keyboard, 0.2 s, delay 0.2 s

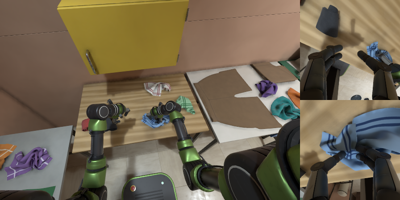R 25 844 425, -19 98 5, 95 19 -24, 23, tips 0 -19 143, 12 21 145, -12 22 145. L -173 704 371, -2 98 20, 81 -10 57, 36, tips 0 27 145, 12 -26 147, -12 -27 147. Base. Head -9 54. Camera 1654, 0 81 58, 100 0 0

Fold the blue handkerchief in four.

R> a1 w1 x5 thumb 0 -1 1 index 0 0 1 middle 0 0 1
